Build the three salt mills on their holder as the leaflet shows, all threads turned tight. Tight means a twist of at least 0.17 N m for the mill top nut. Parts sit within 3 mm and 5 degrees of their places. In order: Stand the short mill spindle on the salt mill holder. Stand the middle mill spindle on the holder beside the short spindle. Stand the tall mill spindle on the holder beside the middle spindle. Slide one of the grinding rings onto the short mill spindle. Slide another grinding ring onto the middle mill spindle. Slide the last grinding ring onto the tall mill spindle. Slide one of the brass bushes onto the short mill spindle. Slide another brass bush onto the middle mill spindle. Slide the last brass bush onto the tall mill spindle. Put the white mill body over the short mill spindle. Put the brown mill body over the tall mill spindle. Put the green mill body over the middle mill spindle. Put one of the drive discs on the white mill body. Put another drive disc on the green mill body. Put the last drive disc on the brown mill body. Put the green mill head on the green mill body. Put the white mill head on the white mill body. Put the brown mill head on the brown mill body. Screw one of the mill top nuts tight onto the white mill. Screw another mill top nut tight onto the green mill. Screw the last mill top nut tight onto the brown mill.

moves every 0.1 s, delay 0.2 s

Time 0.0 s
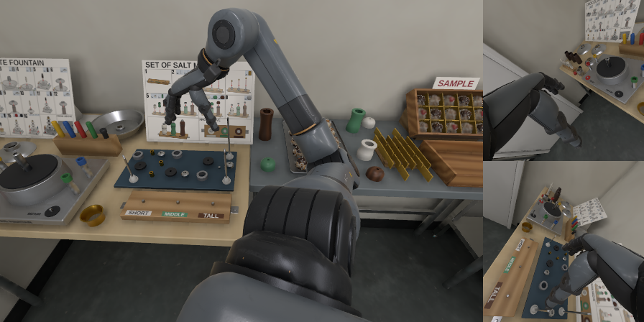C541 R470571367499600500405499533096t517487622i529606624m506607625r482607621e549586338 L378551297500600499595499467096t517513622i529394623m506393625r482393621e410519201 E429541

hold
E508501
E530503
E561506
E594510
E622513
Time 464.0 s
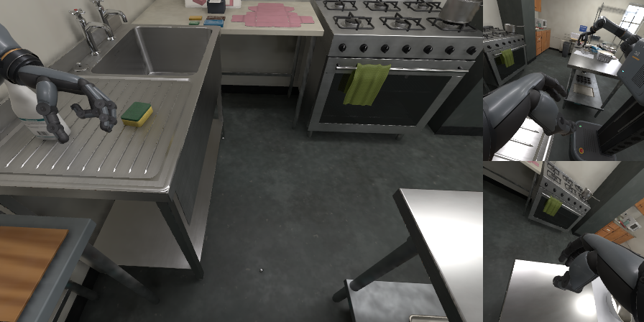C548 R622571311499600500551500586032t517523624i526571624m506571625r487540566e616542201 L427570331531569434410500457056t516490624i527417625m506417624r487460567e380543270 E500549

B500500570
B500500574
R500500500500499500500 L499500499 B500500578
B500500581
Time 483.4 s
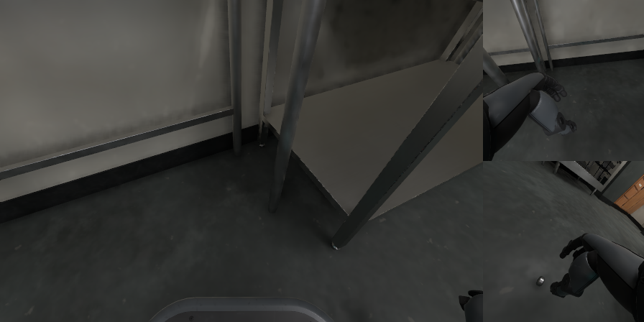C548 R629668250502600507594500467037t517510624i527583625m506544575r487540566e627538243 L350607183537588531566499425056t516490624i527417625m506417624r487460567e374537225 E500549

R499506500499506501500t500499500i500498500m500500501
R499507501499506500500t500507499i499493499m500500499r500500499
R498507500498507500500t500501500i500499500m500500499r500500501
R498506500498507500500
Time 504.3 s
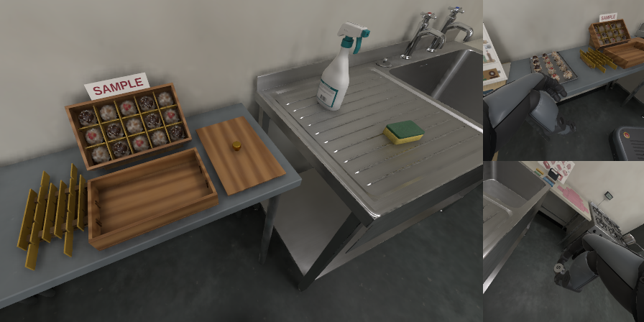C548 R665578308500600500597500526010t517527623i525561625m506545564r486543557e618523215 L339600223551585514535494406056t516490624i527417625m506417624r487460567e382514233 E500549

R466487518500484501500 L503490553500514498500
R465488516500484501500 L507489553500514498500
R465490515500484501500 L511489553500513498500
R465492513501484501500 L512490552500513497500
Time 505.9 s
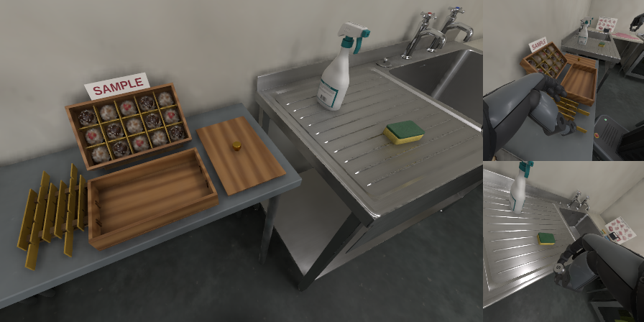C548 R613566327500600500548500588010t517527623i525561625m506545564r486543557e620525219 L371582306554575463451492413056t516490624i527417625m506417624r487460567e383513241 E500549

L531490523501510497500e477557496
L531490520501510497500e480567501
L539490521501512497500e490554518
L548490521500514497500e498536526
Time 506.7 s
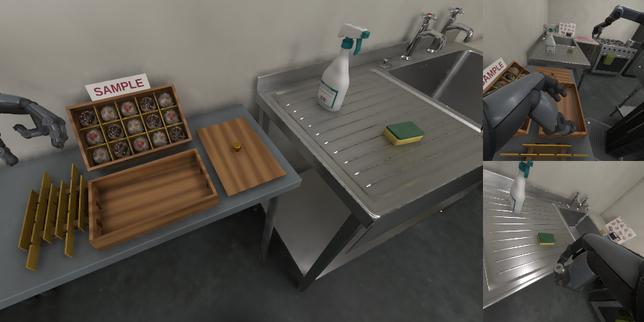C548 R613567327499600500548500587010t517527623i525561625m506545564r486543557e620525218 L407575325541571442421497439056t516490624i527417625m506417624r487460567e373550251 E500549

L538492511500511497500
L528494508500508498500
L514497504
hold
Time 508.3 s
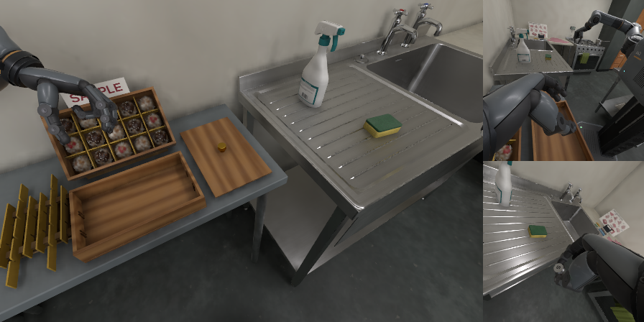C548 R613567327499600500548500587010t517527623i525561625m506545564r486543557e620525220 L427570331532569435410501457056t516490624i527417625m506417624r487460567e379558267 E500549

L500500500500501500500 B500500438
R501499499t505516496i499485494 L501500500 B500500432
B500500426
R501500499 B500500423
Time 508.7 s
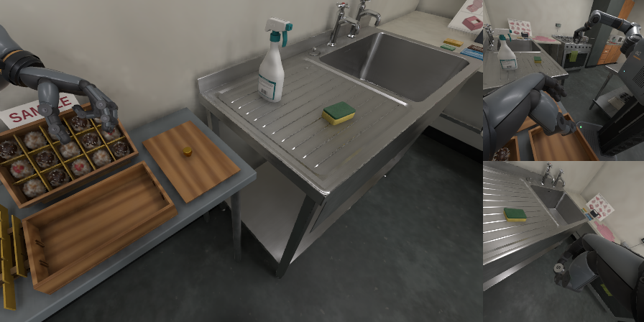C548 R613567327499600500548500587010t517527623i525561625m506545564r486543557e620525221 L427570331531569435410501457056t516490624i527417625m506417624r487460567e379558267 E500549

B500500420
B500500418
B500500417
B500500417
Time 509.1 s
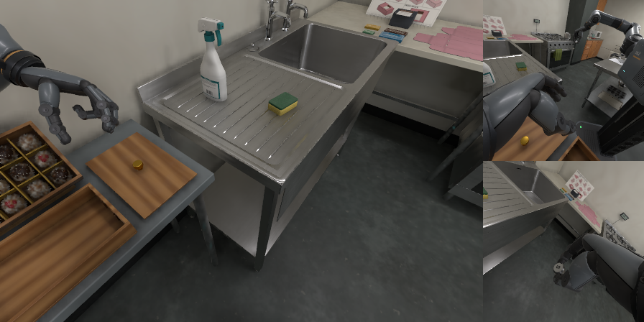C548 R614567327499600500548500587010t518527623i525561625m506545564r486543557e620525222 L427570331531569435409500458056t516490624i527417625m506417624r487460567e378558266 E500549

Rt502516496 B500500418
B500500420
B500500423
B500500427
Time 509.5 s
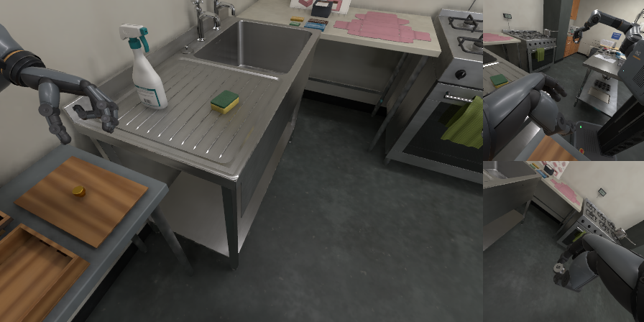C548 R614567327499600500548500587010t518527623i525561625m506545564r486543557e620525221 L427570331531569434409500458056t516490624i527417625m506417624r487460567e378558266 E500549

B500500432
B500500438
B500500444
R499499500 B500500450
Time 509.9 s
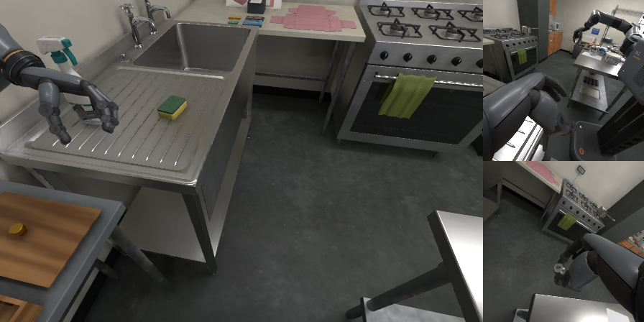C548 R614567327499600500548500587010t517527623i525561625m506545564r486543557e620525221 L427570331531569434409500458056t516490624i527417625m506417624r487460567e379558267 E500549

L499500499 B500500458
B500500466
R499500501 B500500474
B500500482
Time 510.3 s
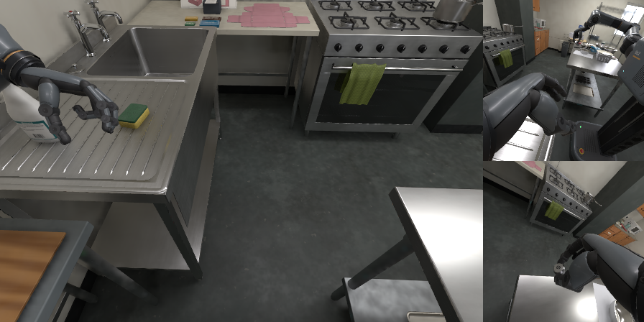C548 R613567327499600500548500587010t517527623i525561625m506545564r486543557e620525219 L427570331531569434409500458056t516490624i527417625m506417624r487460567e379558269 E500549

R499500501 L498500500500499500500 B500500492
B499500499
R499499500 L499500499 B496500502
B493500504
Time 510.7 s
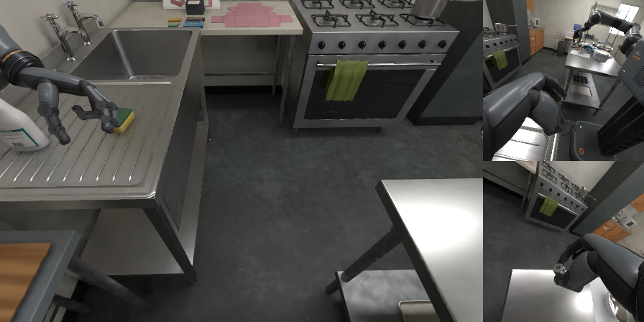C548 R613567327499600500548500587010t517527623i525561625m506545564r486543557e620525218 L427570331531569435410500457056t516490624i527417625m506417624r487460567e380558270 E500549

B489500505
R500499498 B484500507
B480500507
B477500509
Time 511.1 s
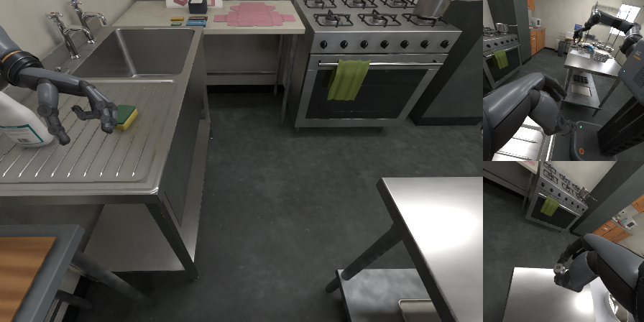C548 R613567327499600500548500587010t517527623i525561625m506545564r486543557e620525219 L427570330531569435410500457056t516490624i527417625m506417624r487460567e380558270 E500549

B473500510
B470500512
B466500513
B463499514
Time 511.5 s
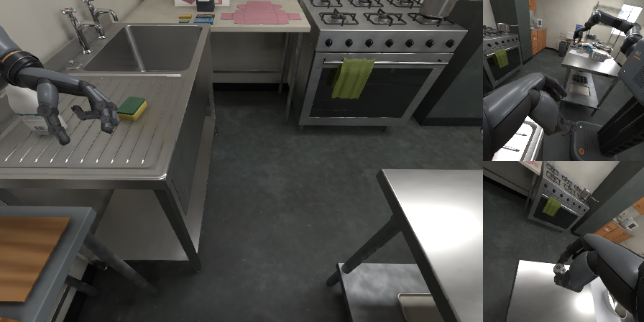C548 R613567327499600500548500587010t517527623i525561625m506545564r486543557e620525219 L427570330531569435410500457056t516490624i527417625m506417624r487460567e380558271 E500549

B459499516
B456499516
B453499515
B450499517
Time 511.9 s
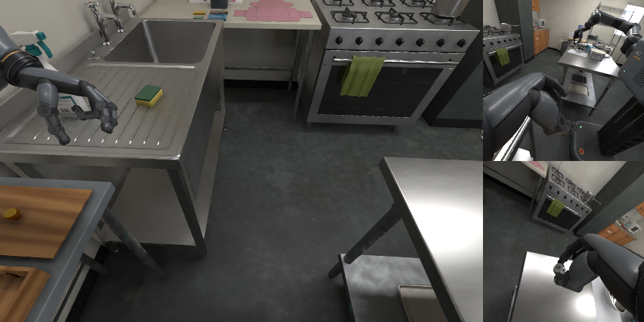C548 R613567327499600500548500587010t517527623i525561625m506545564r486543557e620525220 L427570330531569435410500457056t516490624i527417625m506417624r487460567e380558272 E500549

B447499519
B444499520
B442499520
B439499522
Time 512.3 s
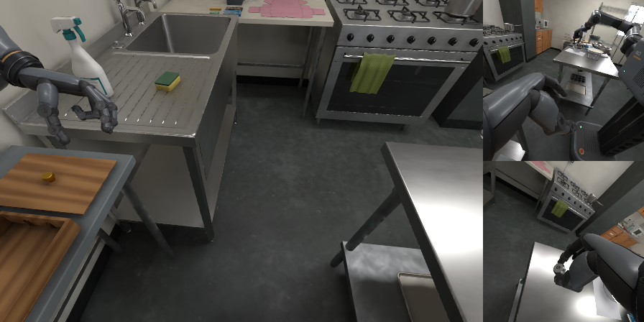C548 R613567327499600500548500587010t517527623i525561625m506545564r486543557e620525220 L427570330531569435410500457056t516490624i527417625m506417624r487460567e380558273 E500549

R500500500 B437499523
B435499524
B433498524
B431498525
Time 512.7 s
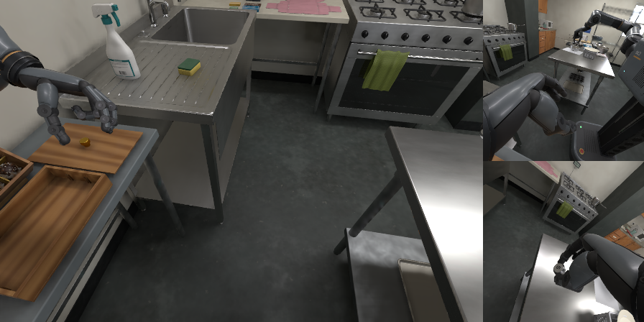C548 R613567327499600500548500587010t517527623i525561625m506545564r486543557e620525221 L427570331531569435410500457056t516490624i527417625m506417624r487460567e380558274 E500549

R500499499 L499499499 B430498525
B429498524
B427498525
B426498526
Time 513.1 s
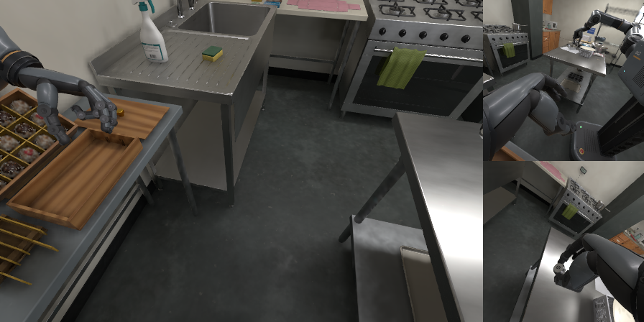C548 R613566327499600500548500587010t517527623i525561625m506545564r486543557e620525221 L427570331532569435410500457056t516490624i527417625m506417624r487460567e380558274 E500549

B425498526
B425498527
B424498527
B424498527
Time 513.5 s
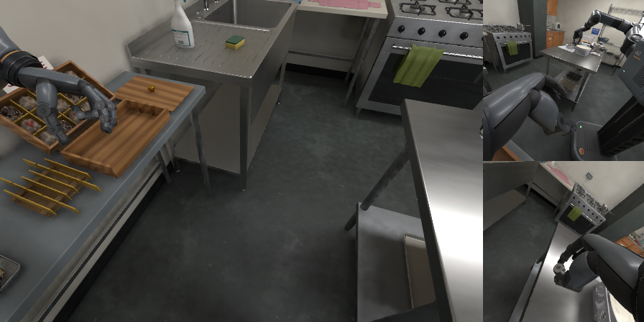C548 R613566327499600500548500587010t517527623i525561625m506545564r486543557e620525222 L427570331531569435410500457056t516490624i527417625m506417624r487460567e380558275 E500549

B424498527
B425498526
B425498527
B425498526
